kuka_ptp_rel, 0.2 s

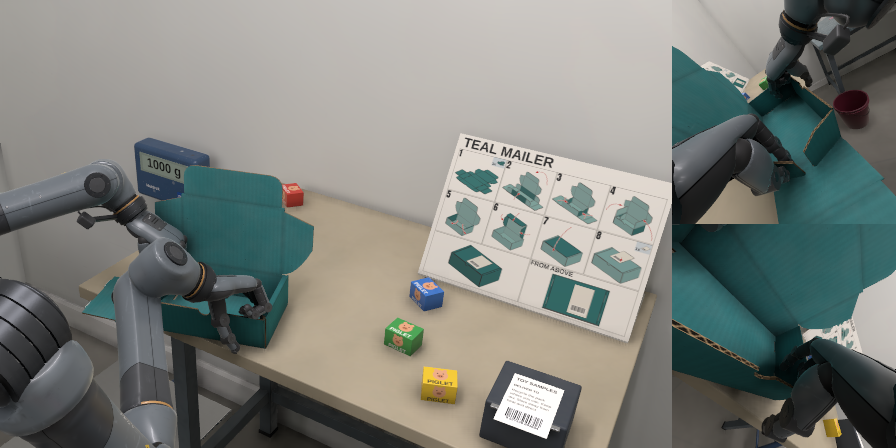R joints 16 16 -36 105 -26 -91 38, 558 -165 34, 9 -42 -90, 98 -11 16, 47, tips 17 3 123, 27 89 125, 6 44 75, -13 40 67. L joints 38 34 -35 95 71 -70 -27, 584 50 38, -2 -7 -100, -31 95 -6, 0, tips 10 -39 122, 23 -47 124, 6 -45 63, -14 -44 58. Torso joints 623. Base. Camera -275 -765 801, 78 41 -48, 49 -87 5

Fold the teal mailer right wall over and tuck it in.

R: PTP_REL {A1 0.52, A2 -0.13, A3 -0.62, A4 0.79, A5 -1.06, A6 -1.29, A7 -0.53}
R: GRIP(47.4)
L: PTP_REL {A1 0.21, A2 -0.05, A3 0.04, A4 0.07, A5 0.00, A6 -0.11, A7 0.20}
SET_base({forward -0.1, left 0.0, turn_left 0.05})
